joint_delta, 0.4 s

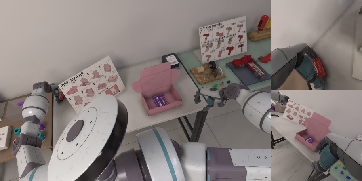R joints 86 121 -91 121 122 -35 -33, 356 -583 1063, 4 19 -98, 96 26 9, 41, tips 21 27 154, 30 89 155, 5 89 154. L joints 71 28 -46 50 55 -53 -13, 950 311 880, 1 6 -100, -94 35 2, 110, tips 21 7 153, 30 -123 154, 6 -123 154. Torso joints 535. Base. Camera -191 -111 2029, 63 -11 -77, -29 -95 -11

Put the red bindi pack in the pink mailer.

R500500501500500500501500t500500500 L502498499495501498497489t500495500i500506500m500507500 B500500500
